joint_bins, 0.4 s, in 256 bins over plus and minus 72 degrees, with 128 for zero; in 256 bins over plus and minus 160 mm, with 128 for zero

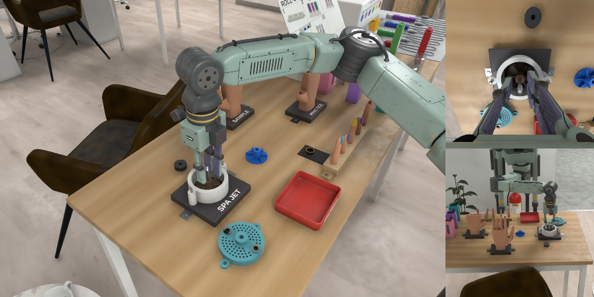R joints 44 102 -83 97 103 -95 -113, 736 57 76, 0 0 -100, -21 -98 0, 28. Torso joints 601. Base. Camera 462 513 579, 35 -69 -64, -90 -44 -3

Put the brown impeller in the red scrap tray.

128 125 126 130 125 130 129 59 128 128 128 128
